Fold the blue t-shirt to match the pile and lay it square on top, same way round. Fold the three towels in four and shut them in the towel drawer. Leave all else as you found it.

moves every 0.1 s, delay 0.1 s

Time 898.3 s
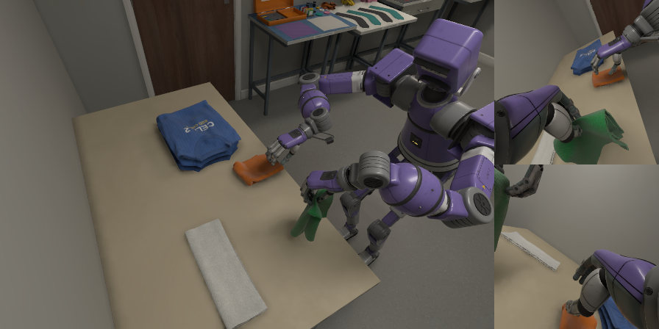C547 R531690432457587477423451458041t515519624i521575625m504575625r488576622e573669530 L553669376499600500587500450006t513461623i521441625m504439625r487444622e640649353

R492500497498500504500 L508496491500483500500
R493501497498500504500 L507496492500483500500
R494501496498500503500 L506495493500484500500
R495501495498500502500e499500497 L506495493500484500500
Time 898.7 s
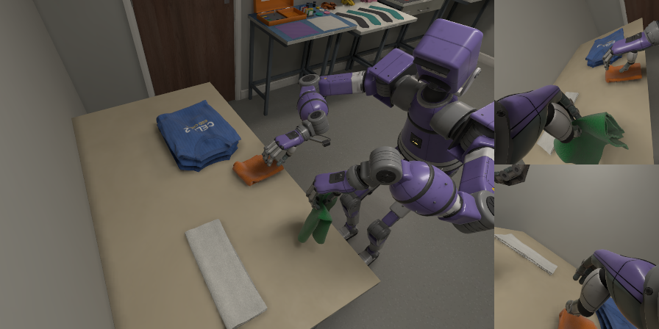C547 R527690430453584474426446460041t515519624i521575625m504575625r488576622e573670529 L556667371499600500597501475006t511461623i521441625m504439625r487443622e645648349

R495500496499500503500 L506496493500483500500
R496500496499500503500 L506496493500483500500
R497501495499500503500 L506497493500483500500
R496501494498500503500 L506497492500483500500
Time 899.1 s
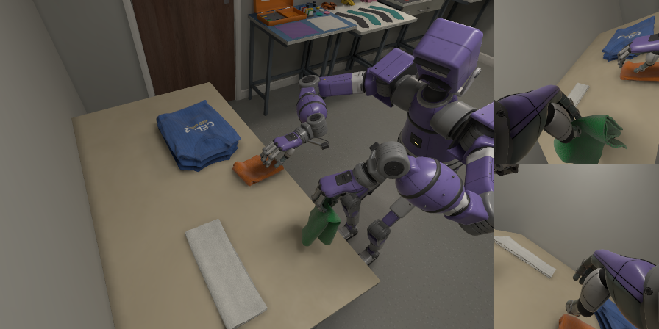C547 R525690428450582473428443461041t515519624i521575625m504575625r488576622e573670527 L559665369499600500600501499006t510461623i521441625m504439625r487443622e648647347

R497502494 L506497492500484499500
R498502494499500502500 L506496493500484500500t507482493
R498502494499500503500 L506497493500483500500
R499501494498500503500 L506498493500483500500e501493499
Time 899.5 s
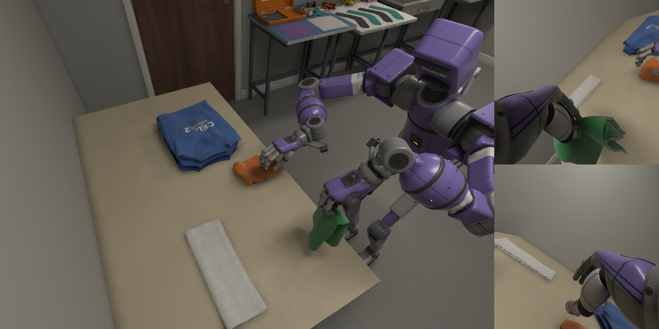C547 R524690426447580471430439462041t515519624i521575625m504575625r488576622e573672525 L561664365499600500598501522005t510461623i521442625m504439625r487443622e650646346

R499501493498500502500 L505498494500485500500i499510497
R500501494499500502500 L505499495499487500500
R500501495499500502500 L504499495500489499500
R500501497 L503500496500492499500i500510496r501502500
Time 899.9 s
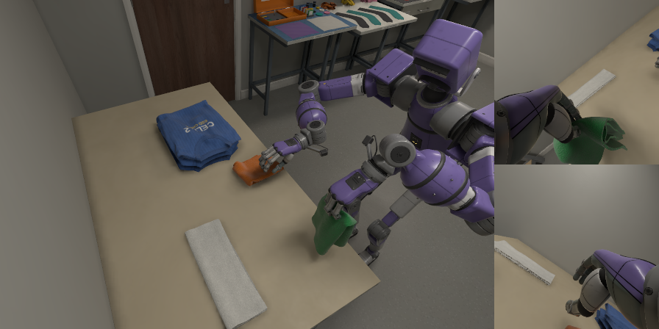C547 R523691423444577470432436463041t515519624i521575625m504575625r488576622e573674523 L563663363499600499591501541005t509461623i520443625m504439625r487443622e650644346

R500501498499500501500 L502500498500495500500
hold
R500500500 L500500500
hold
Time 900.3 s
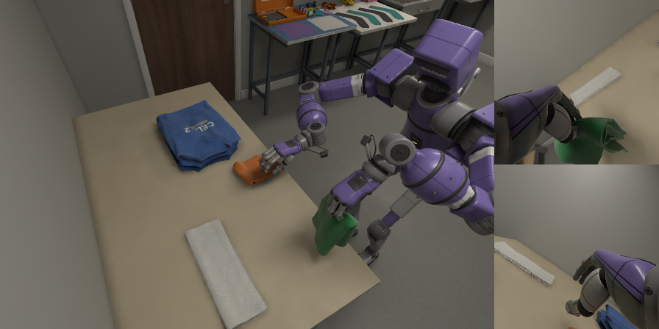C547 R523691423443576469433435464041t515519624i521575625m504575625r488576622e573675523 L564663362500600500588501547005t509461623i521443625m504439625r488443623e650644346

hold
hold
hold
hold
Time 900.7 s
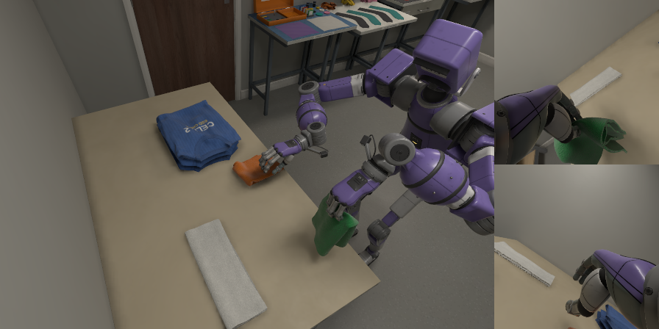C547 R523691423443576469433435464041t515519624i521575625m504575625r488576622e573675523 L564663362500600500588500547005t509461623i521443625m504439625r488443623e650644346

hold
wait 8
B499498500
B498496500
B497493500
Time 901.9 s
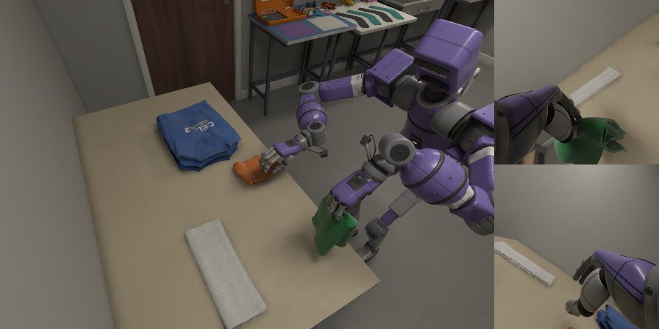C547 R523691423443576469433435464041t515519624i521575625m504575625r488576622e573675523 L564663362500600500588500547005t509461623i521443625m504439625r488443623e650644346

B496491500
B494488500
B493485500
B492483500
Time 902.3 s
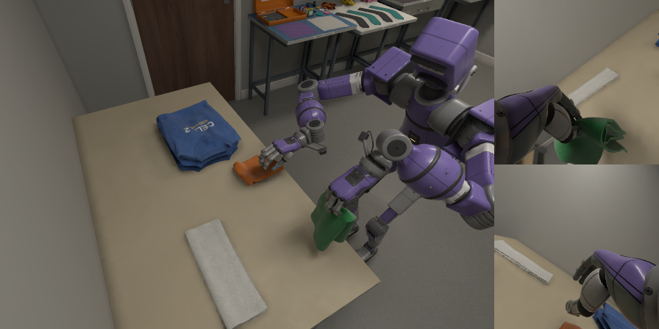C547 R523691427443576469433435464041t515519624i521575625m504575625r488576622e573675527 L564663367500600500588500547005t509461623i521443625m504439625r488443623e650644350

B491481500
B490478500
B489476500
B488475500
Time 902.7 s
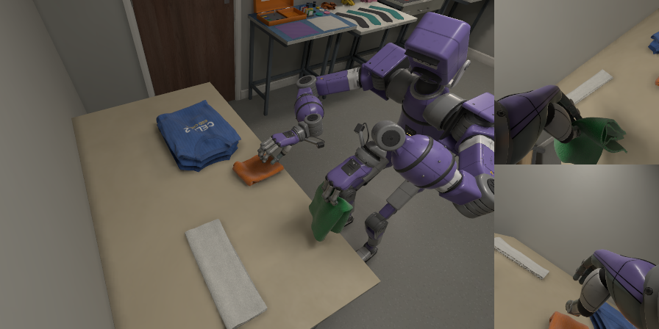C547 R523691437443576469433435464041t515519624i521575625m504575625r488576622e572675535 L563663376500600500588500547005t509461623i521443625m504439625r488443623e649644359

B487473500
B486470500
B485468500
B484467500
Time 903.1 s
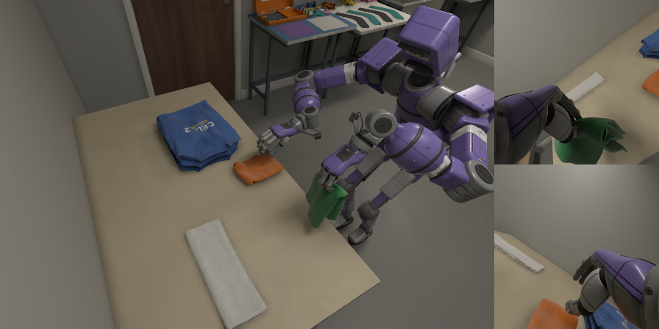C547 R522691449443576469433435464041t515519624i521575625m504575625r488576622e571675547 L563663389500600500588500547005t509461623i521443625m504439625r488443623e649644371

B484466500
B483464501
B483463501
B482461500
